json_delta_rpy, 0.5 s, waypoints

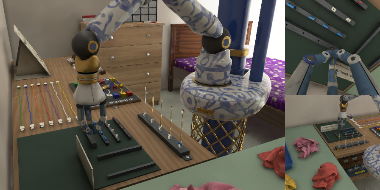R 580 -192 61, 0 0 -100, 53 85 0, 0, tips 0 -7 147, 6 4 148, -6 4 148. Camera 1073 298 430, -79 -50 -36, -54 84 1

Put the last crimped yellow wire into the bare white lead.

{"arm": {"position": {"x": 0.1, "y": 0.0, "z": 9.6}, "thumb": {"thumb_x": 0.0, "thumb_y": 1.4, "thumb_z": -2.4}, "index": {"index_x": -4.4, "index_y": -2.4, "index_z": -3.9}, "middle": {"middle_x": 4.3, "middle_y": -2.9, "middle_z": -3.9}}}
